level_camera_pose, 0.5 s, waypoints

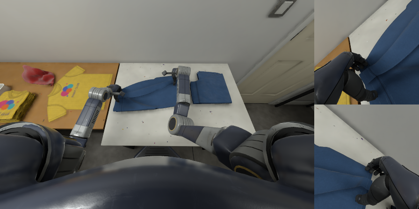R 131 643 546, 0 100 4, 0 -4 100, 70, tips 15 4 125, 21 90 126, 4 89 126, -13 90 122, -27 90 109. L -273 642 397, 0 100 3, 0 3 -100, 71, tips 15 -4 124, 21 -89 125, 4 -89 125, -13 -90 122, -27 -88 110. Base. Head 0 63. Camera 1474, 0 89 45, 100 0 0
R533661386500600504500496600070t500500500i500500500m500500500r500500500l500500500 L432661349500600503500503400071t500500500i500500500m500500500r500500500l500500500 B500500500 E500500

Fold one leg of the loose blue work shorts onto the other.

R532660390500596530500470596071t500499500m500501499l500501500 L433659354500596530500530404071m500499500r500501500l499496499
